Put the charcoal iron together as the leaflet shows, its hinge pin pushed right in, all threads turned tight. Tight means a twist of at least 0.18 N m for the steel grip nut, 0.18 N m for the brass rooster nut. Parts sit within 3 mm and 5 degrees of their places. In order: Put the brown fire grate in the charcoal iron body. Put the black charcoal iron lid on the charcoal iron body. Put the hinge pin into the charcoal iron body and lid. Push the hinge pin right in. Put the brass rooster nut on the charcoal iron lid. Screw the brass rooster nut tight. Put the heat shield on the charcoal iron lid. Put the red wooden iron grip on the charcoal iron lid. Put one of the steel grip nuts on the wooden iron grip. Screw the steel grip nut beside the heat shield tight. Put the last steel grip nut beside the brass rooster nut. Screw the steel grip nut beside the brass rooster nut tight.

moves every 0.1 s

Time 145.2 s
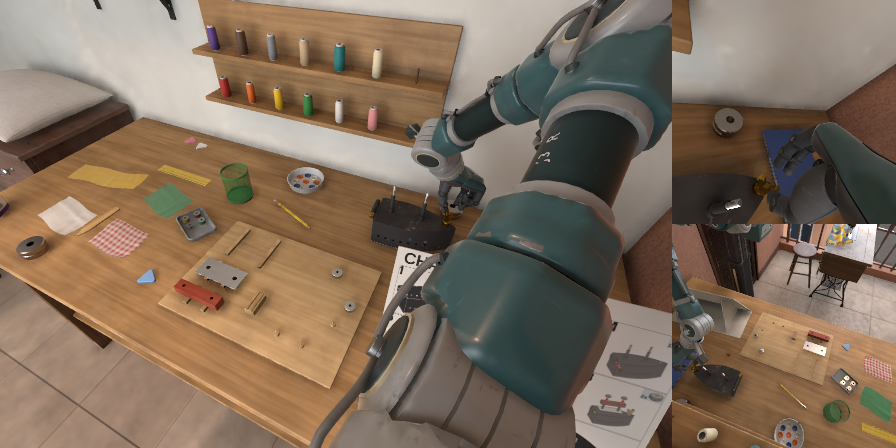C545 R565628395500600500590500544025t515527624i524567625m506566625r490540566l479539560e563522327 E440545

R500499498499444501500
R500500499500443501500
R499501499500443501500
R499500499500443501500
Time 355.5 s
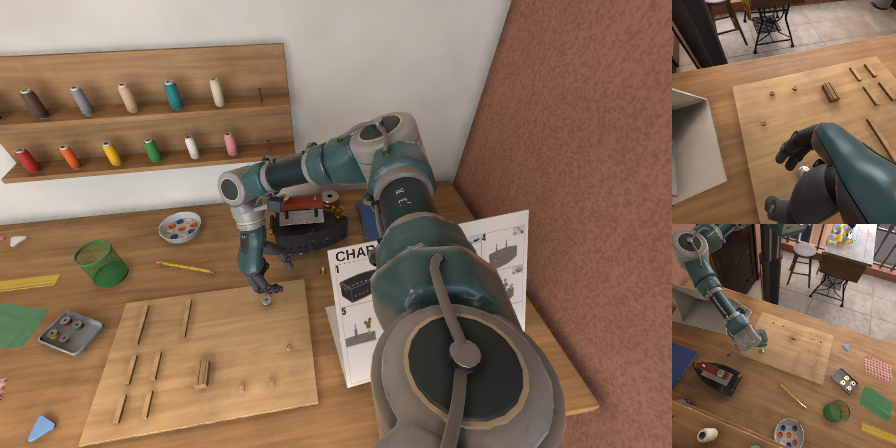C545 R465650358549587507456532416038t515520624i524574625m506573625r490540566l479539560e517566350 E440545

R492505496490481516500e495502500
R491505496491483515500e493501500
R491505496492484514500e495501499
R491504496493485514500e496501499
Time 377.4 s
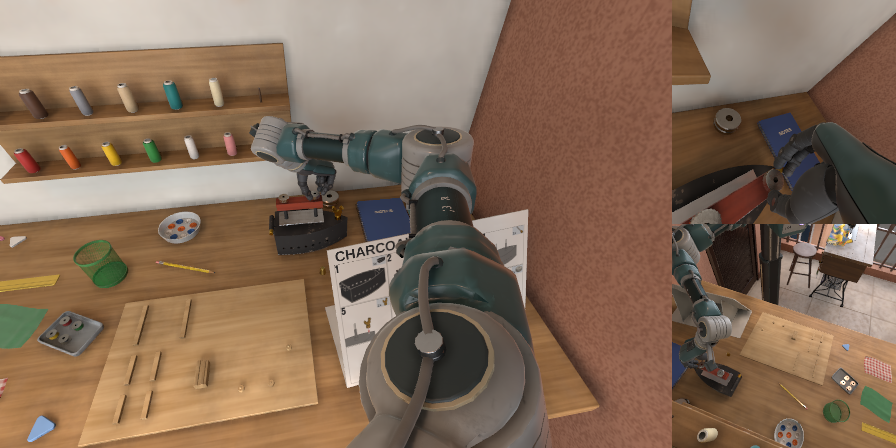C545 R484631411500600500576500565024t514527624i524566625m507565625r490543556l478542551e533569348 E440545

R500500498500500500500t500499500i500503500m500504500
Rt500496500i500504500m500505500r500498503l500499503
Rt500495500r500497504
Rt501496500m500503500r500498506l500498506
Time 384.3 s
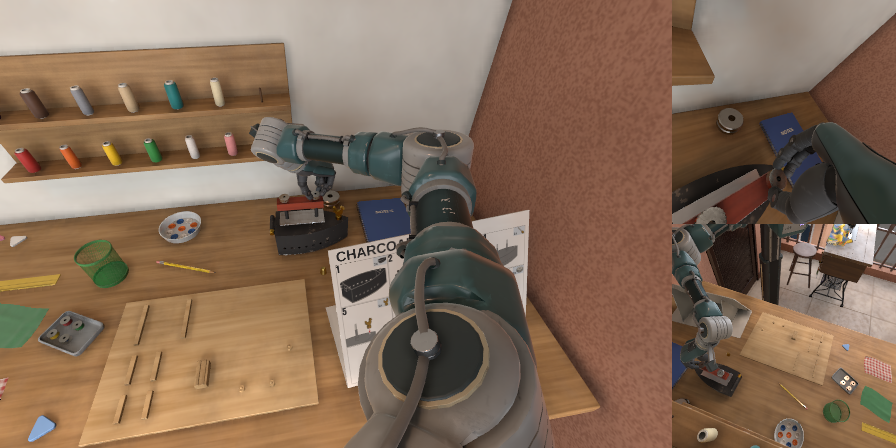C545 R483632411499600501576500565018t516531624i524564625m506563625r490543556l479542551e534570347 E440545

Rt500504499i500499499m500499499
Rt500499500i500501500m500501500
Ri500501500m500502500
Rt499499499i500502500m500503500
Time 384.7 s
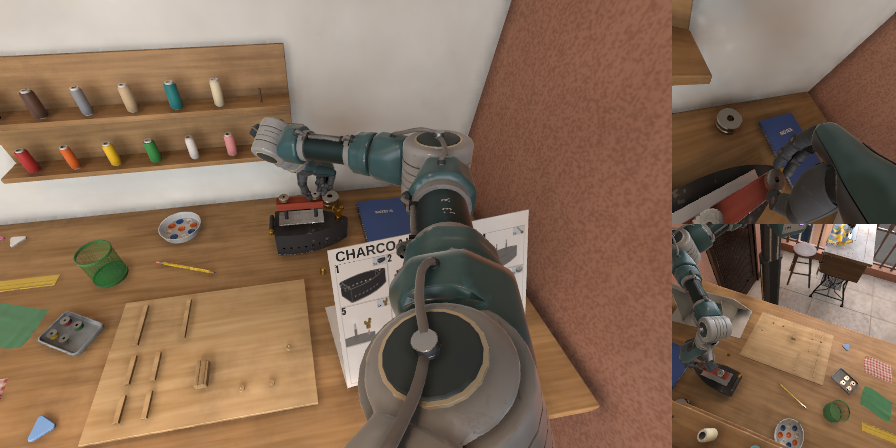C545 R483632411499600500576500565023t516527624i524566625m506565625r490543556l479542551e533570348 E440545

Rt500499499i500503500m500503500
Rt499496500i500505500m500505500r500499501l500499501
Rt499495500m500505500r500499502l500499504
Rr500498506l500499503
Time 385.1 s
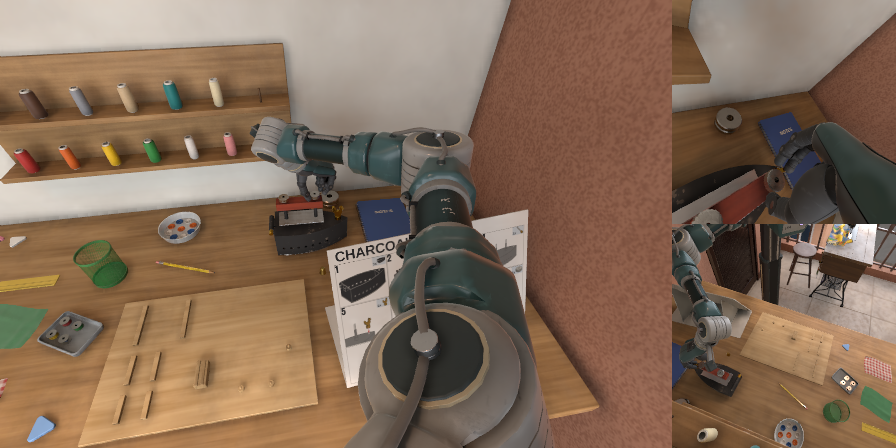C545 R483632411499600500576500565032t515523624i524570625m506570625r490542557l478541553e533570347 E440545

Rt500498500r500499504l501499506
R500499498500497500500r500497504
R500499499500481500500r500499505
R501499499500463500500l500500502
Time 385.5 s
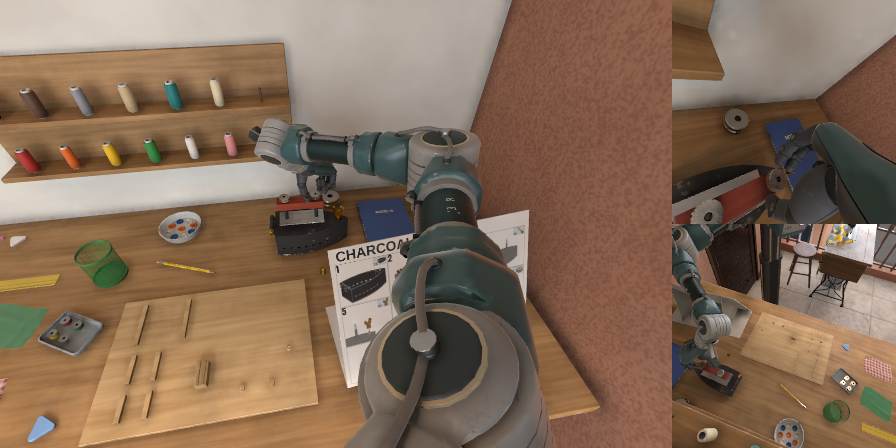C545 R483632411500600500564500577034t515522624i524571625m506571625r490540564l479540558e536569347 E440545

R502499498500453500500r500501503
R503499498500451500500l500499501
R501499498499450501500
R500499498499450501500
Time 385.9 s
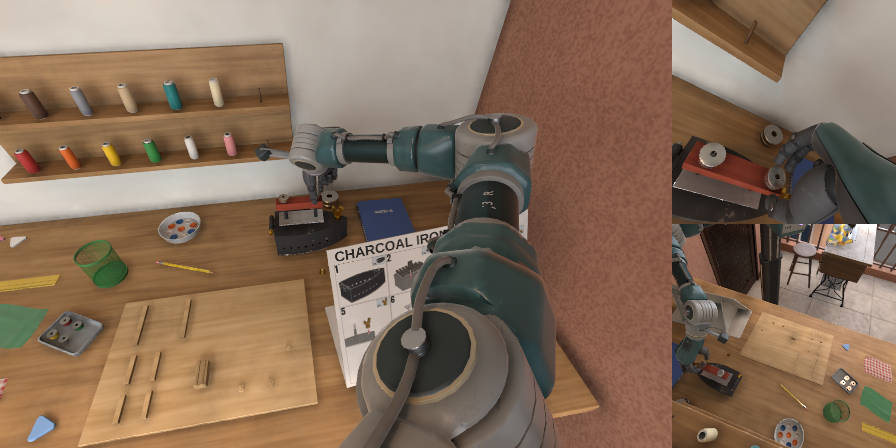C545 R483632411500600499501501600034t515522624i524571625m506571625r490540566l479539560e550562343 E440545

R500499498499453501500
R501499499500456501500
R501499499500460501500
R501499499500464501500
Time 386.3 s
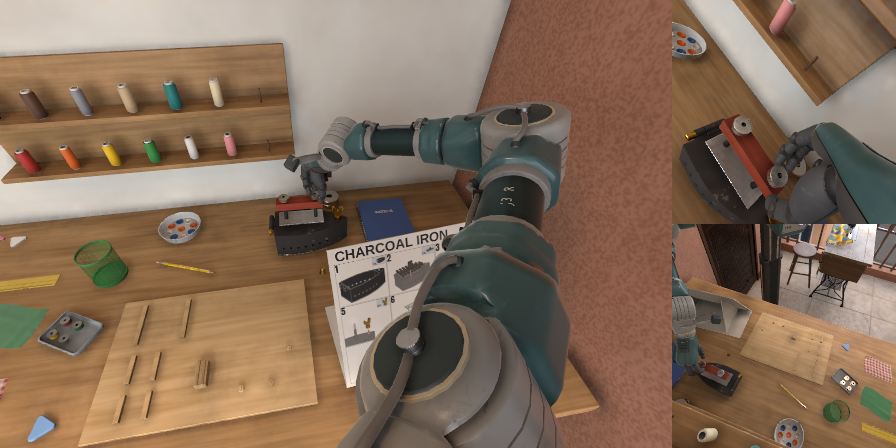C545 R483632411500600499445501584034t515522624i524571625m506571625r490540566l479539560e557557340 E440545

R500499499500467501500
R500499499500468501500
R500499499500467501500
R500498498500467501500
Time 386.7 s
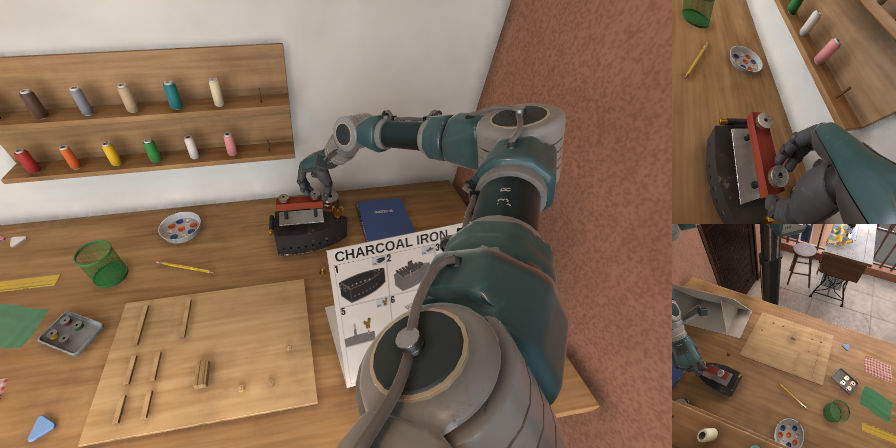C545 R484632412500600500418501557034t515522624i524571625m506571625r490540566l479539560e556557340 E440545

R499498498500464501500
R499498498500458501500
R499498499500454501500e461522516
R500498500500454501500
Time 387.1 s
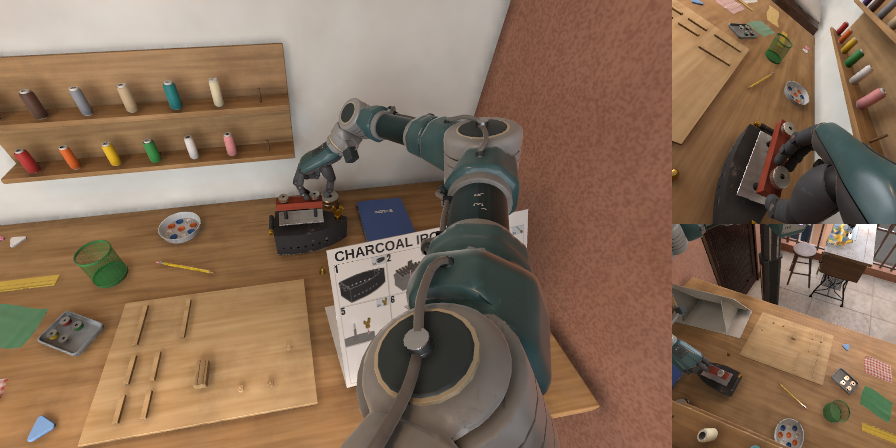C545 R484631412500600500400500497034t515522624i524571625m506571625r490540566l479539560e547564344 E440545

R499496500500459501500
R500499497499475500500
hold
hold
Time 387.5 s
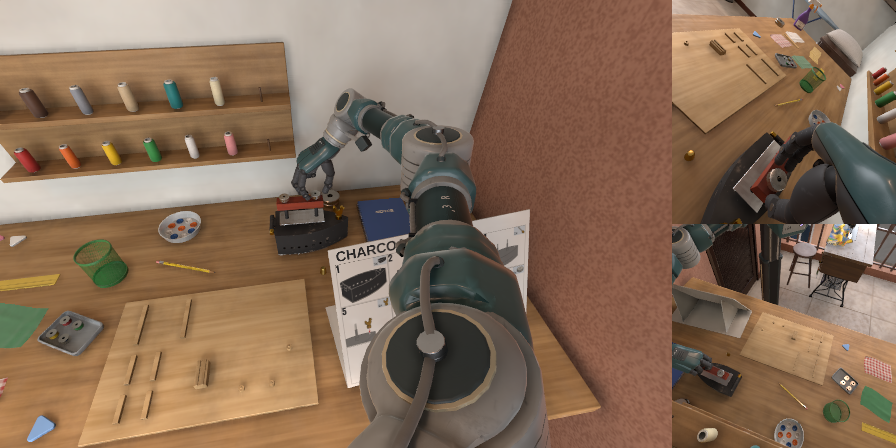C545 R484631412499600500405499468034t515522624i524571625m506571625r490540566l479539560e533568347 E440545

hold
hold
R499501497t500506500i500494500m500494500
R500500497t500508500i500493500m500493500
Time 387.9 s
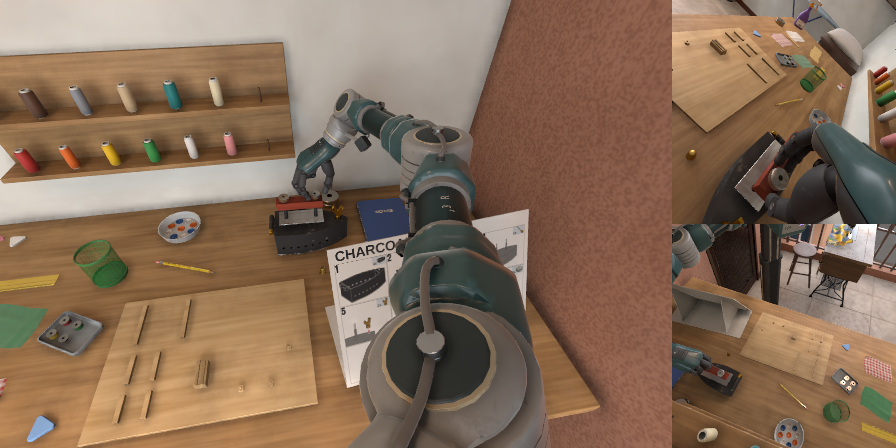C545 R483632412499600499405499468029t515525624i524568625m506568625r490540566l479539560e533569348 E440545

Rt500504500i499498500m500499500
Rt500508498i499497499m500497499r500500498l500501498
R501499498t501512497i499495498m500495498r500500497l501500497
Rt501512497i499494498l501501497
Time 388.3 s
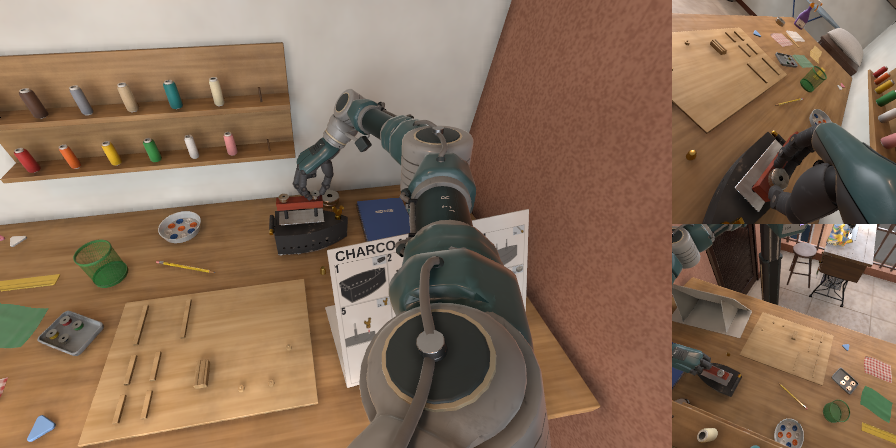C545 R484631412499600499405499468019t516532623i524566625m506566625r490540563l479539557e533569348 E440545

Rt501510497i499493498m500493498r500500497l501501497
Ri499493499r500500497
R501499497501502500500t500510497l500500498
R501499497501512500500r500500497l500500498
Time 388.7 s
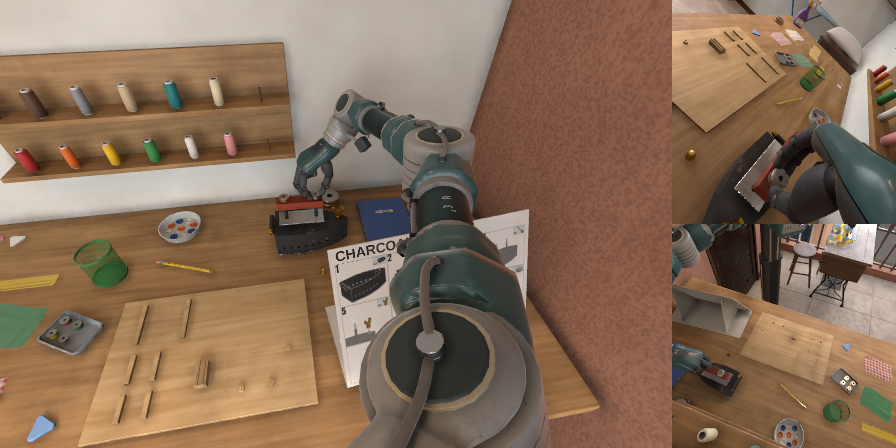C545 R484631412499600500405500470019t515532623i524565625m507566625r490540560l479540555e534568348 E440545

R501499497500522500500i499493498l500500498
R501499497500529500500
R501500498500531500500t502511497m499493498r499501498l500501498
R501500498500531500500
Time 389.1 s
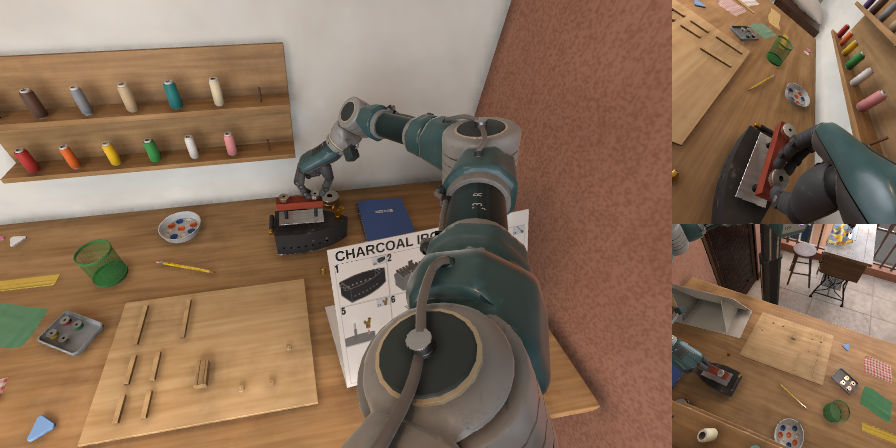C545 R483631412499600500400499509018t514532623i524564625m506566625r490541558l479541552e546564344 E440545

R501500498500531499500
R501500498501531499500t503510497r500501499l500501499
R501500498501531499500
R501500498501531500500
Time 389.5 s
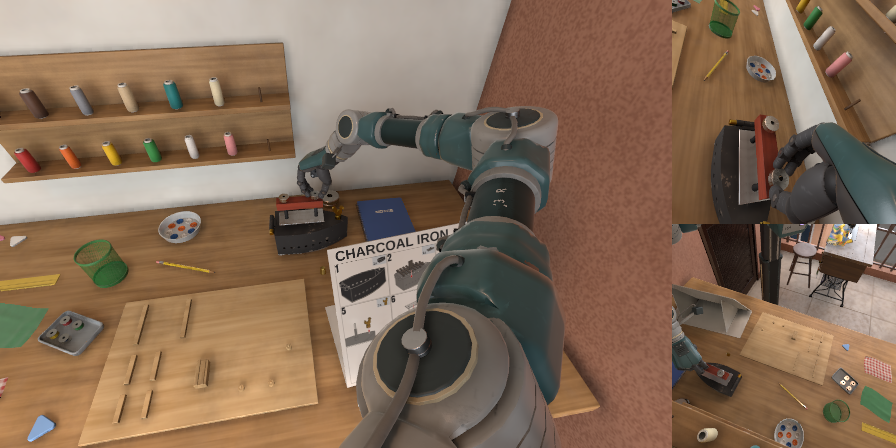C545 R483631412500600500413500549018t515532623i524565625m506565625r490542556l478542551e555559341 E440545

R502500498500531500500r500502499
R502500498500531500500
R502500499500531499500
R502500499501531499500
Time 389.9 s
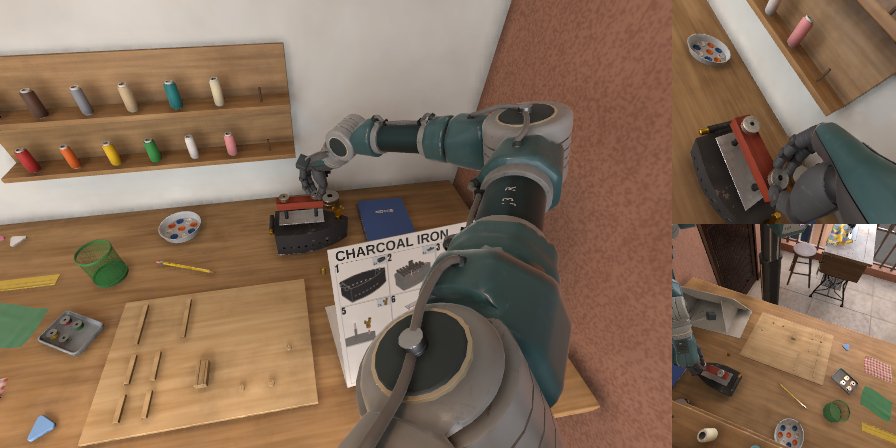C545 R483631411499600499441500580018t516532623i524565625m506565625r490543556l478542551e557556340 E440545

R502500499501531499500
R502500499501531499500
R501499499500531499500
R501499499500531499500
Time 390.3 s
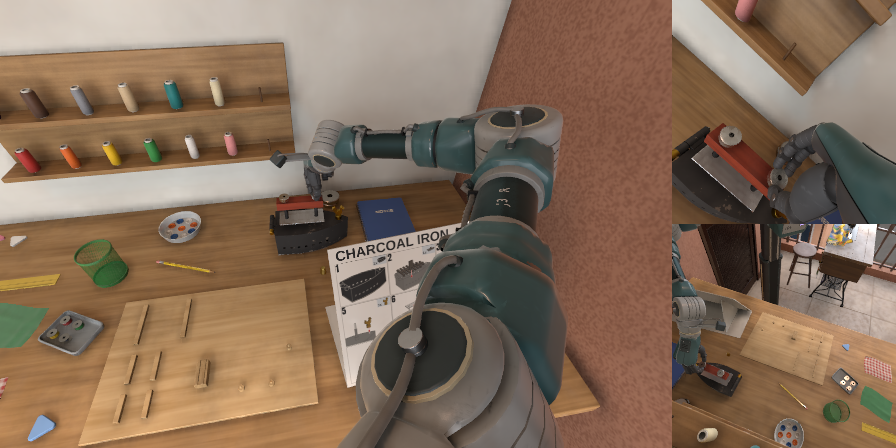C545 R483631411499600499479501598018t517532623i524565625m506564625r490543556l478542551e555558341 E440545

R502499499500531499500
R502499499501531500500t499511497m500496498
R502499499501531500500
R501499499500530499500e478510509
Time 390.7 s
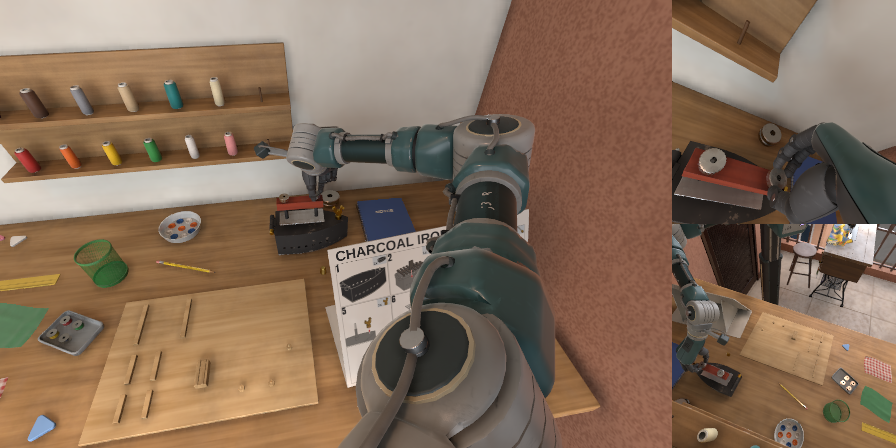C545 R483631411498600500521501598018t517531623i524565625m506563624r490543556l478542551e550562343 E440545

R501499499500530499500
R501498499500531499500
R501499498500531499500
R501499498500531499500
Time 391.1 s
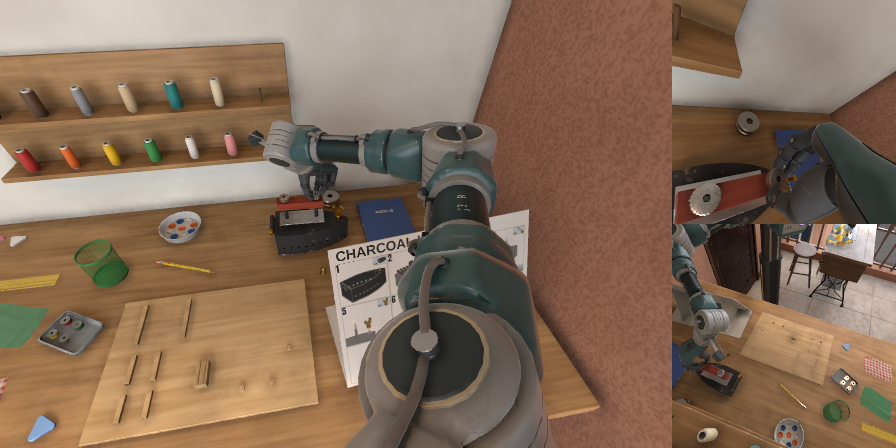C545 R483632411499600500559501580018t516531624i524564625m506563624r490543556l478542551e540567346 E440545

R501499498500529500500t500513496m501498499
R501499498500519500500
hold
hold
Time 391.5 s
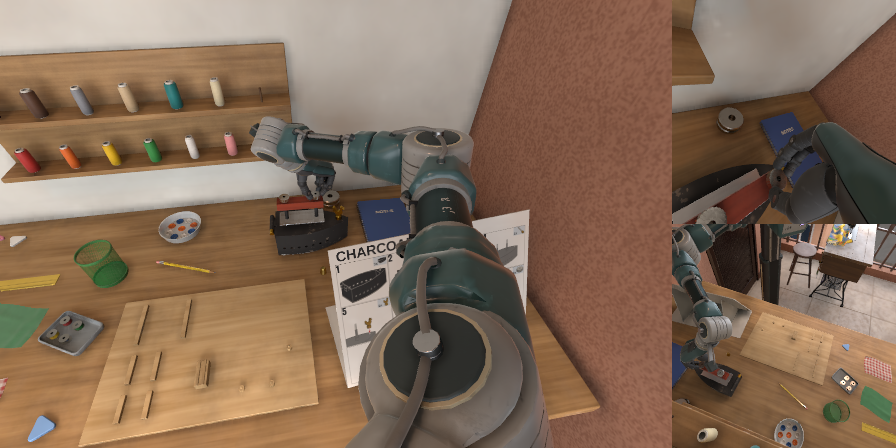C545 R483632411499600500576501565018t515531623i524564625m507564624r490543556l478542551e534569347 E440545

Rt501509498i499495499
Rt500503499i500498500m500499500
Rt500499500i500501500m500501500
Rt500499500m500502500
R501499498t500499500i500502500m500503500
Rt500499500i500503500m500503500
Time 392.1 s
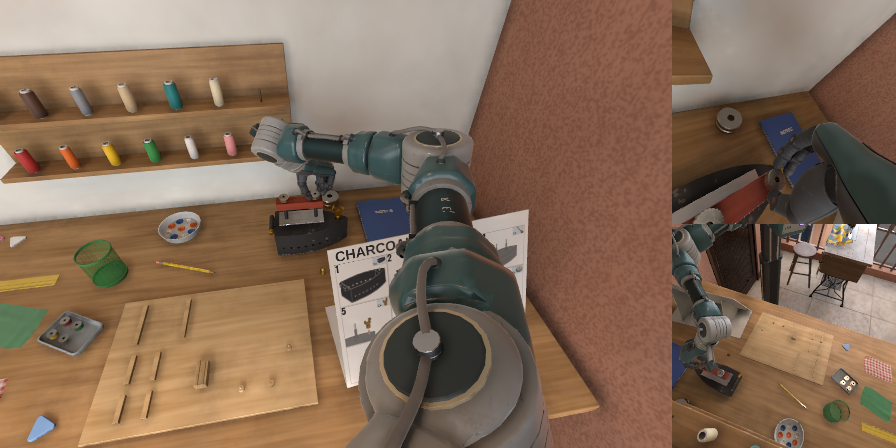C545 R483632411499600500576501565023t515528624i524566625m507566624r490543556l478542551e533569348 E440545

Rt500497500i500504500m500504500
Rm500502500
hold
Rt500498500i500501500m500501501r500499502l500500502
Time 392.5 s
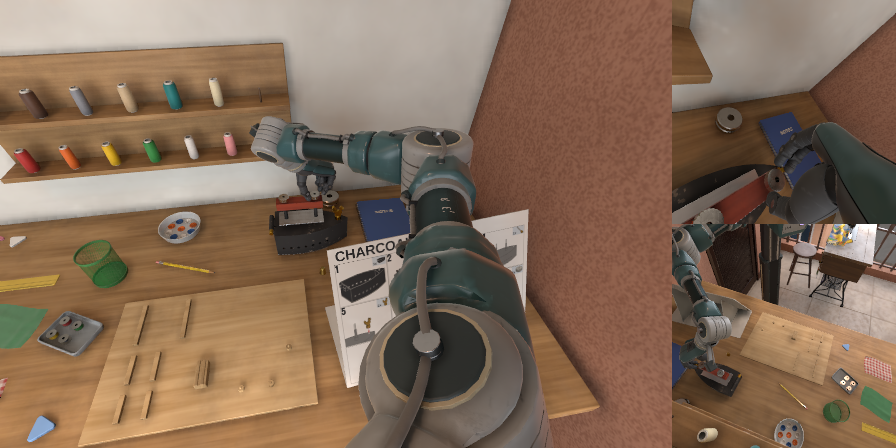C545 R483632411499600500576501565029t515525624i524570625m507569624r490543556l478542551e533569348 E440545

R500499499500497500500t500498500i500501500m500502501r500498506l501498505
R501499499500481500500r500498504l501497505
R502499499500463500500t500498500r500498506l501498505
R503499498500453500500r500499505l500500503
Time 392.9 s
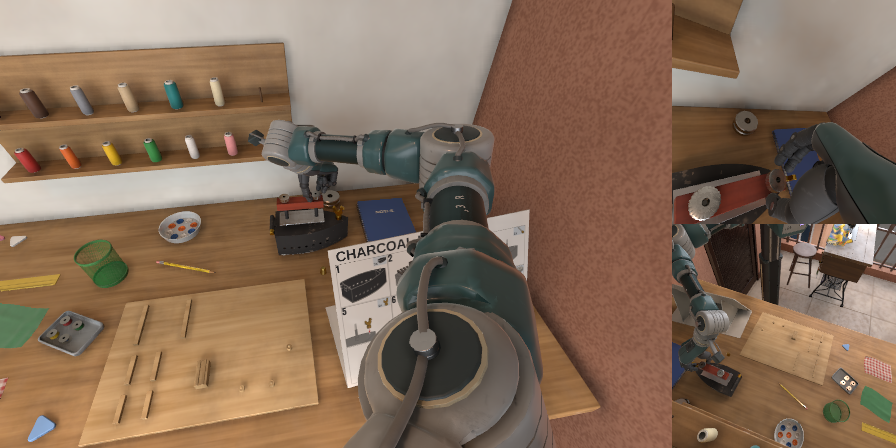C545 R484632411500600500550500586033t515523624i524571625m507571625r490540562l479539557e539567346 E440545

R502499498499451501500i500501500l500500503
R501500498499450501500
R500500498500450501500r500500501
R500499498500453501500
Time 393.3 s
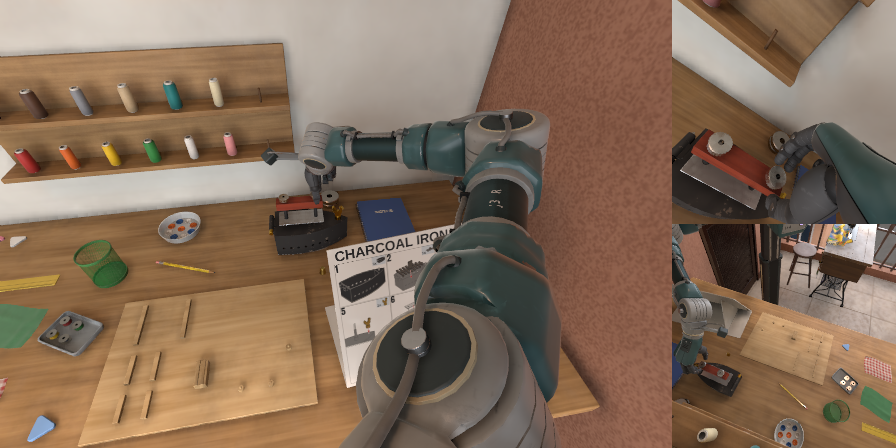C545 R483632411500600499484501599034t515522624i524571625m507571625r490540565l479539559e553560342 E440545

R500499498499456501500
R500499499499460501500
R500498499500464501500
R500498499500467502500
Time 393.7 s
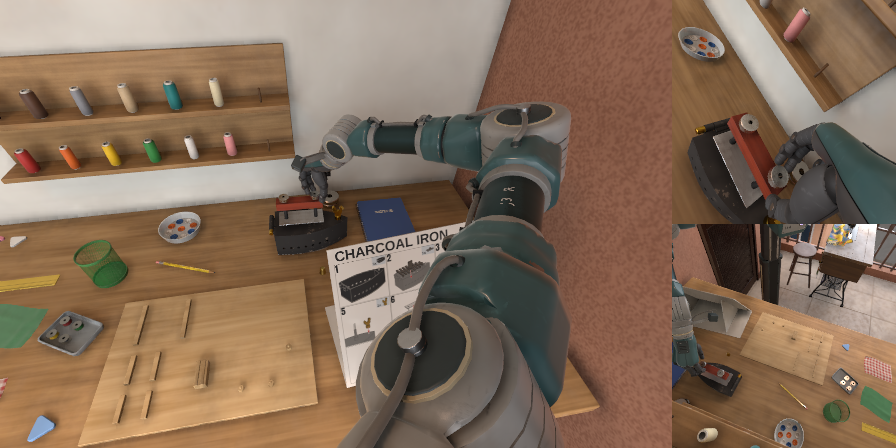C545 R483632411501600499436501577034t515522624i524571625m507571625r490540566l479539559e557557340 E440545

R501498499500468502500
R501499499500467501500
R500498498500467501500
R498498498500464501500
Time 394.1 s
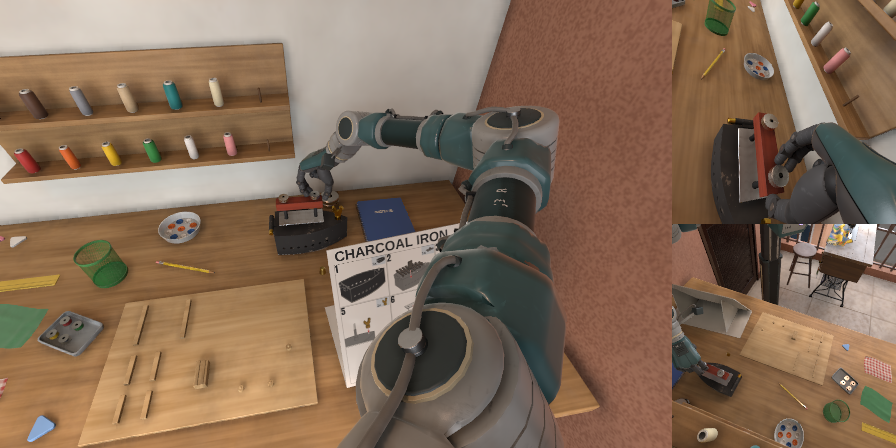C545 R484631412500600499409500542034t515522624i524571625m507571625r490540566l479539559e555558341 E440545

R499498499500458501500
R499498499500454501500e460521516
R499498499500454501500
R499496499501459501500
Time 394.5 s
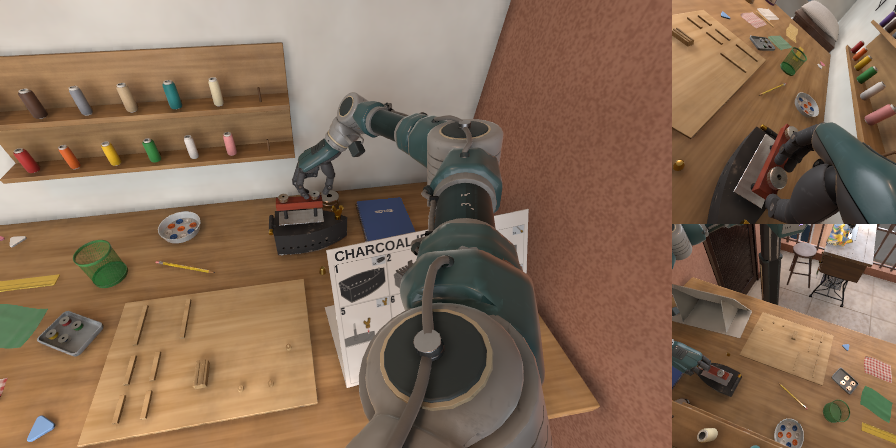C545 R483631412499600500402499482034t515522624i524571625m507571625r490540566l479539559e541565346 E440545

R500499497500475500500
hold
hold
hold
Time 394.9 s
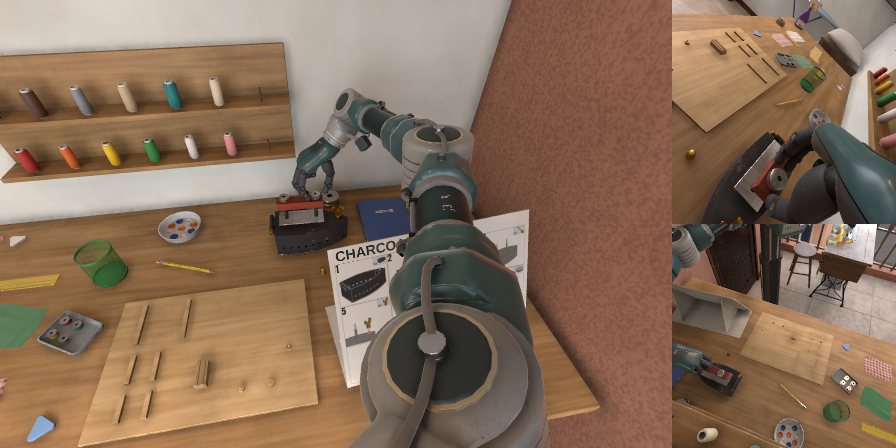C545 R484631412499600500405499468034t515522624i524571625m507571625r490540566l479539559e533568348 E440545

hold
hold
hold
R500499497
hold
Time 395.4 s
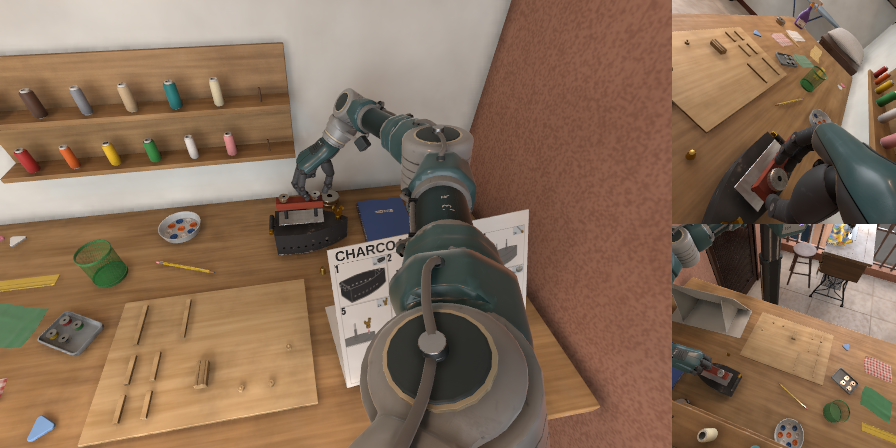C545 R483631412500600500405500468034t515522624i524571625m507571625r490540566l479539559e533568348 E440545

hold
R500500498i500499500m500499500
R500501498t500506500i500494500m500495500
Rt500510500i500490500
Ri499495500m500495500
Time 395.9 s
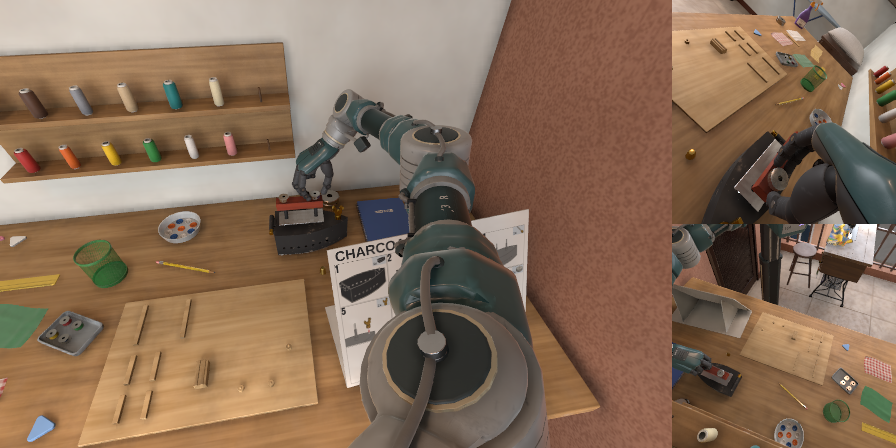C545 R483632412500600500405500468025t515527624i524566625m507567625r490540566l479539559e532568348 E440545

Rt500503500i499495500m500495500
Ri499498500m499499500
Rt501506498i499494498m499497498r500500499l500500499
Rt501510497i499493498m499496498r500500497l501500497
Ri499494498
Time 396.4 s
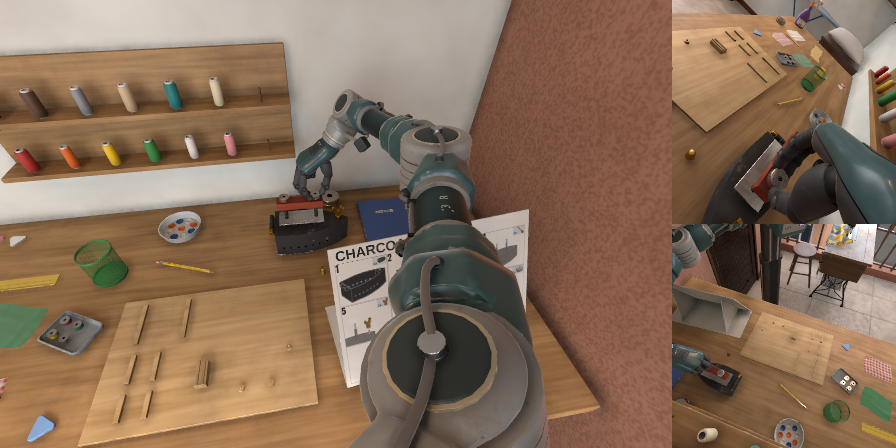C545 R483632412500600500405500468019t515530624i524564625m506564625r490540565l479539558e532568348 E440545

R501499497500502500500i499493498m500496499r500500497
R501499497500512500500r500500497l500500498
R501499497501522500500l500500498
R501499497501529500500r500500497l500500498
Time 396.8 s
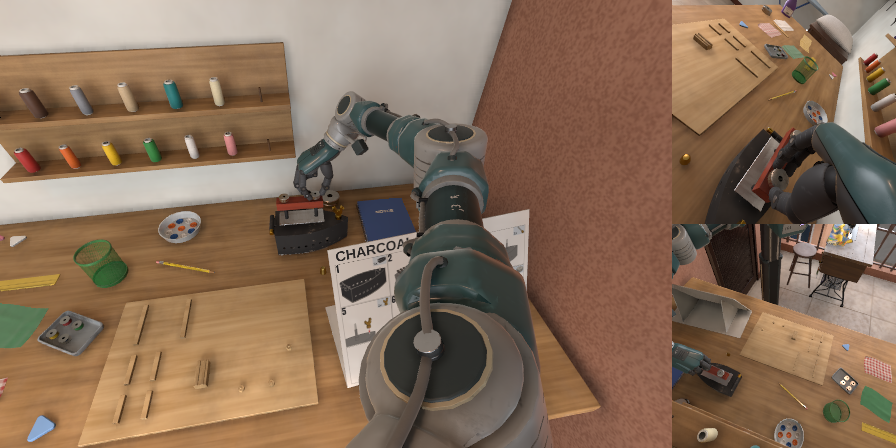C545 R483632412500600500402500482018t514531624i524564625m506564625r490540561l479539555e539567346 E440545

R501499497500531500500t502510497i499493498m500495498r500500497l500501498
R501499497500531500500t502512497i499492498m500494498l500501498
R501499497500530500500t503513497i499491498r500501498l500501498
R501500497501530500500l500501498
